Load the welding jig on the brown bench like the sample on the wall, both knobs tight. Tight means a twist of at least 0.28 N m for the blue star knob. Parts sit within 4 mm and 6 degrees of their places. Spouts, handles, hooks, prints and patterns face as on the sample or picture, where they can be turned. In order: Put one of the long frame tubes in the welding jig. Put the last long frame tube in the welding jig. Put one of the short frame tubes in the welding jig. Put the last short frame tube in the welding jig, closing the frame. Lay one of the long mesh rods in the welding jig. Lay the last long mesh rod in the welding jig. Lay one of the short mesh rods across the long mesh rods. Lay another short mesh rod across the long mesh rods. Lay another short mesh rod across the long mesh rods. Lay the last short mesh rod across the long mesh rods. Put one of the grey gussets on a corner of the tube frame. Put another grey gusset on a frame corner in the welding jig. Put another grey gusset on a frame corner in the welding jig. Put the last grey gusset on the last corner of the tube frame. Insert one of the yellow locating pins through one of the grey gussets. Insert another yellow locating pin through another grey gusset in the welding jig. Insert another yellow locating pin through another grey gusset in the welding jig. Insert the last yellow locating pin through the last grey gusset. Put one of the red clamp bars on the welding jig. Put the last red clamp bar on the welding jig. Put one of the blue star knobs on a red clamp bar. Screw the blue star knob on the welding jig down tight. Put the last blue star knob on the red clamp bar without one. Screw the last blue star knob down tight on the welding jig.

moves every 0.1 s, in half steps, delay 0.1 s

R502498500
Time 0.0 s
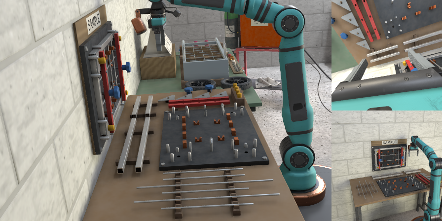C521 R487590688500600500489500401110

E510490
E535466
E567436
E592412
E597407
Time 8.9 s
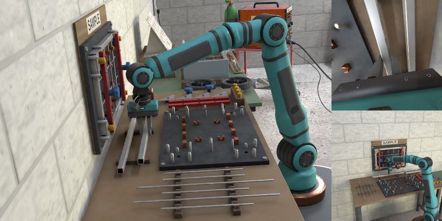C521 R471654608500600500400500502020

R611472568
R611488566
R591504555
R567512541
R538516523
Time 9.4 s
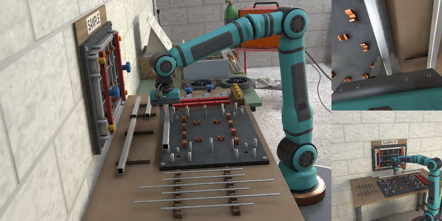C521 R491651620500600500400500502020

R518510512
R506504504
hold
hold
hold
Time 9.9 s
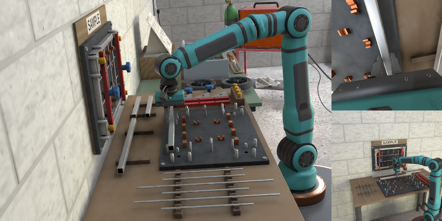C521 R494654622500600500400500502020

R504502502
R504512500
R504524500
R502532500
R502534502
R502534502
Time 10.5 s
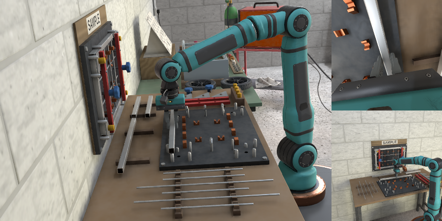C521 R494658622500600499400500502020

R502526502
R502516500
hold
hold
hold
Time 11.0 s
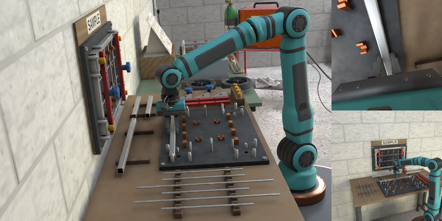C521 R494663622500600501400500501020

R502500502498500500522
hold
hold
hold
hold
hold
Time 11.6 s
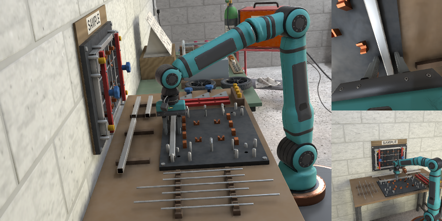C521 R494663623500600501400500501042

R502482500
R500462500500500502500
R488436494500500504500
R470420486500500508500
R434428473500500516500
R401448459498500522500
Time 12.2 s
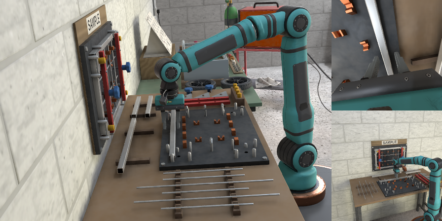C521 R493655622498600501400498501042

R379472450498500528500
R371488444498500530500
R373494444500500530500
R381498448500500530500
R401506459500500524500
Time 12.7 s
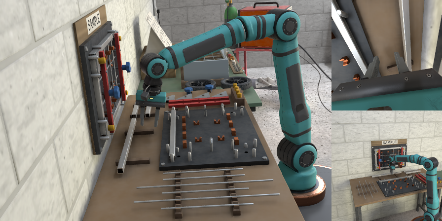C521 R470649612481598500402481501042

R428510471500500518500
R460512485500500512500
R482510492
hold
hold
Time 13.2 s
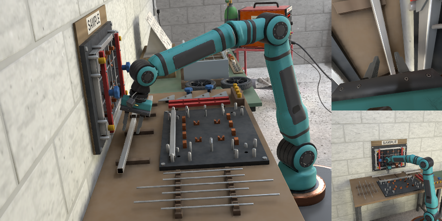C521 R455651606470595501405470501042

hold
hold
R498512502
R494528502
R486552502
R484566502498500496500
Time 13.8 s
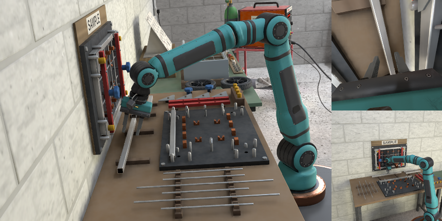C521 R454653606469595501405469501042

R500556502498500486500
R522534502498500474500
R540510501500500466500
R548500501499500462500
R544500501499500464500
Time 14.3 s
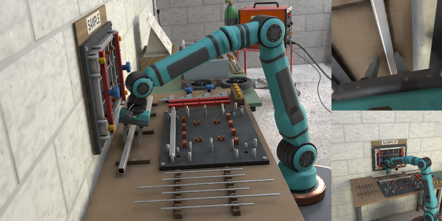C521 R455663606480598500402480501042

R536498499500500470500
R524496502500500480500
R516496502500500488500
R502496502
R492496500
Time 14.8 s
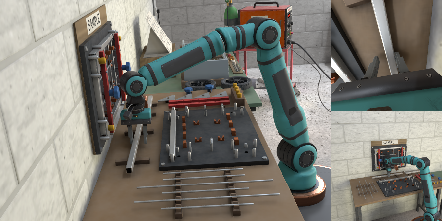C521 R462663606499600500400499502042

R486498500
R488498500
R492498502
hold
hold
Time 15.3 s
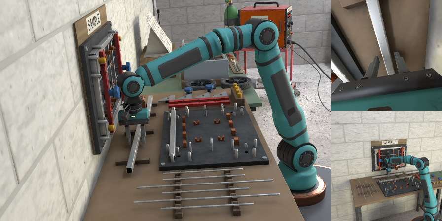C521 R460663605500600500400500502042

hold
R502496502500500500460
R502496502500500500460
R502496502500500500464
hold
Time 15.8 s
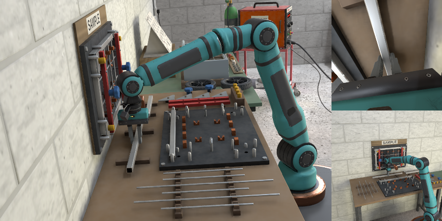C521 R459663606500600500400500502019

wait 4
R504480500
R508460502
R524428504
R548406509
R584408515
R614430518
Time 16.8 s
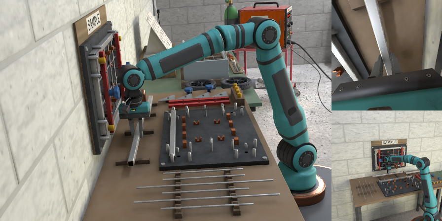C521 R462655606500600500400500502020

R636458522
R644480524
R648490526
R648494523
R648494523
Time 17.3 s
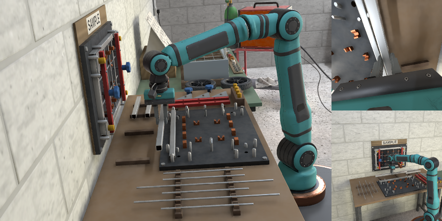C521 R488646610500600500400500502020

R648496523
R650496525
R650494525
R650494525
R648494523
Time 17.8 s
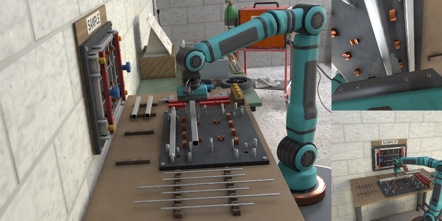C521 R518647614499600500400499502020

R648496523
R648496523
R644500523
R636508521
R606522516
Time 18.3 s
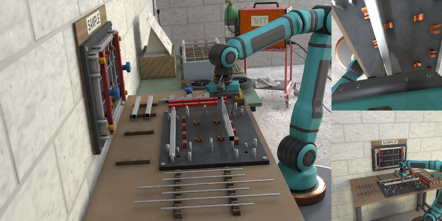C521 R549647619499600500400499502020

R574534511
R540532505
R518522502
hold
R502500500
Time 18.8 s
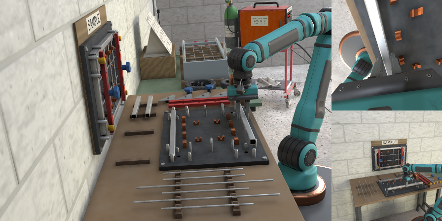C521 R564653622500600500400500502020

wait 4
R502496498
hold
hold
hold
R502504500
R502514500
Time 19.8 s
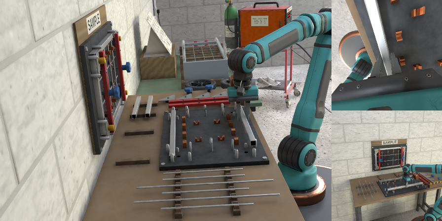C521 R564654621500600500400500502020

R502526500
R502532498
R502534500
R502534500
R502526500
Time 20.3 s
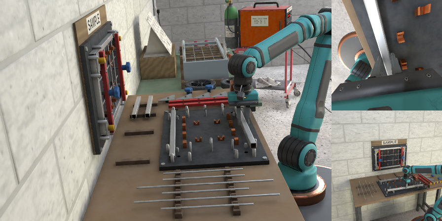C521 R564659621500600499400500502020

R502522496
hold
hold
hold
R502502498498500500522
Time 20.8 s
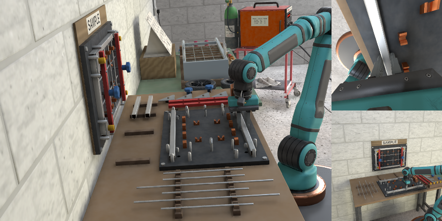C521 R564663621500600501400500502020

hold
hold
R500498500
hold
hold
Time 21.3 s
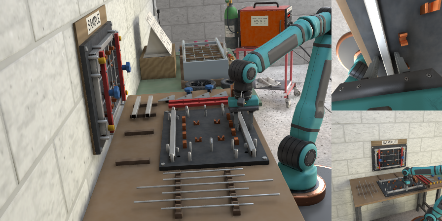C521 R564663621500600500400500501042

R502482500
R500462502
R486436514
R466424533
R437432555
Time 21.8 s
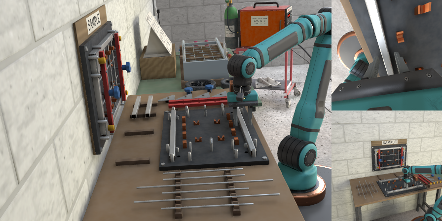C521 R563657622500600500400500502042

R415452573
R399476587
R393490594
R391496596
R389498596
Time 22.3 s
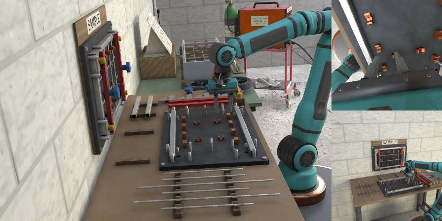C521 R544649638501600499400501501042

R389500598
R389500598
R391500598
R391500596
R391500596
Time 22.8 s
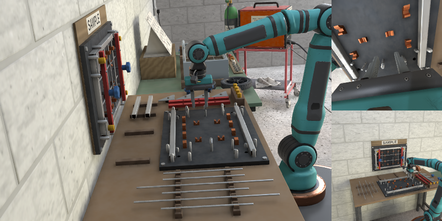C521 R522649657501600499400501501042

R391500596
R391500598
R391500598
R389500598
R389500596
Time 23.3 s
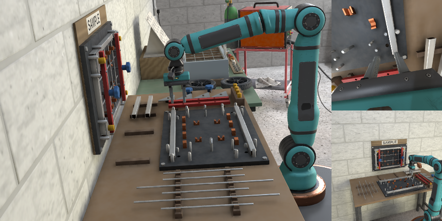C521 R499649677500600500400500501042

R389500596
R391500594
R395502592
R401504587
R419508571
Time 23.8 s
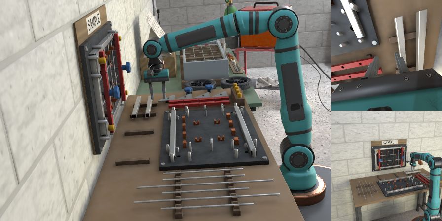C521 R477649696500600500400500501042

R439512553
R464514531
R484512514
hold
hold
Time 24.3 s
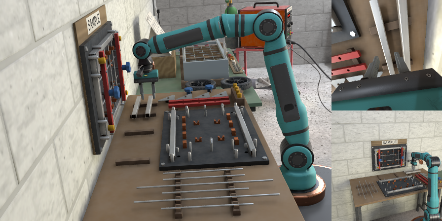C521 R467652705500600500400500501042

hold
hold
R500514500
R500530500
R500548500
R502554500
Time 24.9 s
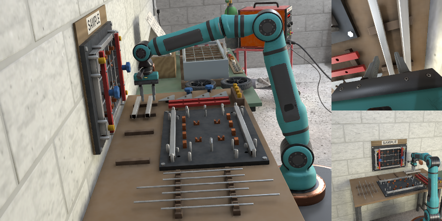C521 R466655705500600500400500502042

R502544500
R502530500
hold
hold
hold
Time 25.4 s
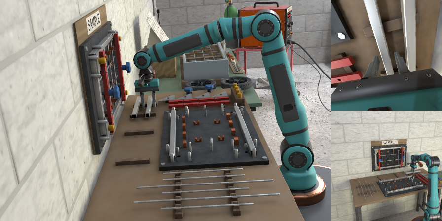C521 R466663705500600500400500502042

hold
R502498498500500500460
R502498498500500500460
R502498498500500500460
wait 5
R502480500
R504460498500498500500
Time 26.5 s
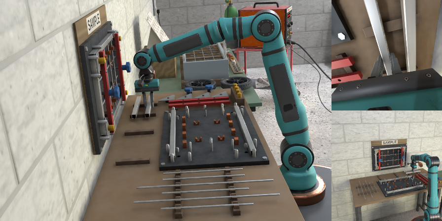C521 R466663705500600500400500502020

R514426494500492500500
R528404488500482502500
R546410480500468500500
R561434473500458500500
R568464469500452500500
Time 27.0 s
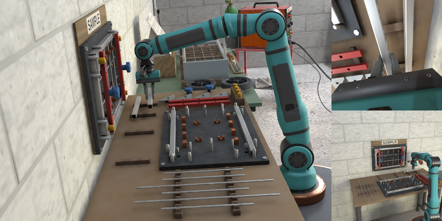C521 R470650704500600500400500493020

R571484467500450500500
R574494467500450500500
R574496467500450500500
R574496467500450500500
R572496467500450500500
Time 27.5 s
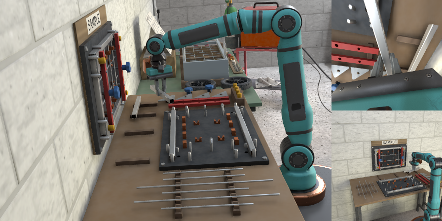C521 R484647697500600500409500459020

R573496467500450500500
R574496466500450500500
R575496466500450500500
R574496466498450499500
R574496466499450499500
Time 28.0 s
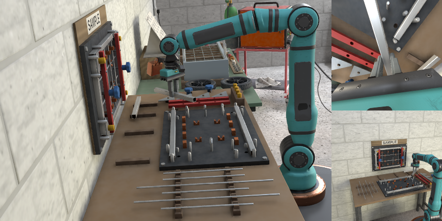C521 R499647690500600501430500429020

R572496467500450500500
R572496467498450501500
R572494469498450501500
R573496468498450501500
R573496468500450500500
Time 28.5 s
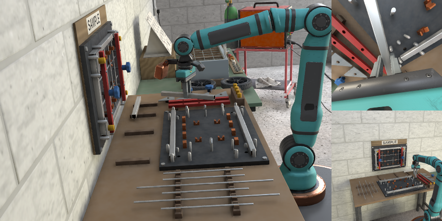C521 R513647684500600500459500409020

R571502468500452500500
R567510471500454500500
R554524477500464500500
R540536482500474500500
R521534490500486500500
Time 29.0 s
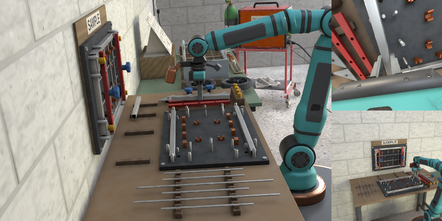C521 R527648677500600500492500400020

R510522496
R504508498
hold
hold
hold
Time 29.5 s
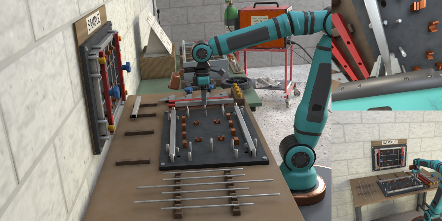C521 R530654676500600500499500400020

R500506500500500506500
R498516500500500510500
R500520500500500510500
R502518500
R504512500
R506508500
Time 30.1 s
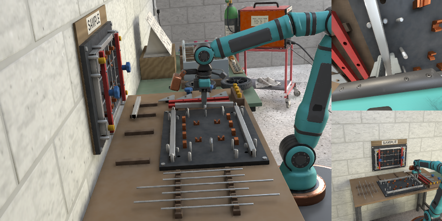C521 R529657676495600500499500400020

R506508500
R506510500500500498500
R504512500500500496500
R502514500500500494500
R502514500500500492500
